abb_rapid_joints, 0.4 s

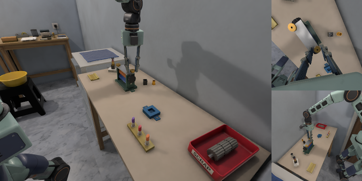R joints -4 39 -13 85 10 57 117, 589 -47 125, 0 0 -100, 78 -62 0, 34. Torso joints 370. Base. Camera 94 -440 388, 68 50 -54, 60 -80 1
MoveAbsJ [-4.1,38.8,-13.2,84.9,9.8,57.4,117.1], vmax, fine, tool0;
g_MoveTo 34.0;
Set_torso [370.0];
Set_base [0.0,0.0,0.0];

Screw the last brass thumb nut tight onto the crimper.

MoveAbsJ [3.2,38.1,-2.6,85.0,2.2,56.9,74.4], vmax, fine, tool0;
Set_base [0.1,0.1,0.0];
